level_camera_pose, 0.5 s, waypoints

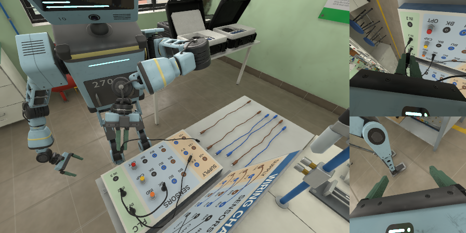R -641 1031 568, 68 73 5, 2 5 -100, 110. L -177 479 345, -3 78 -63, 90 29 32, 12. Base. Camera 1512, 2 69 73, 100 -3 0
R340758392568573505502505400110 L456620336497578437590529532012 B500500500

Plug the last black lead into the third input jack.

L440619325506577437598508519000
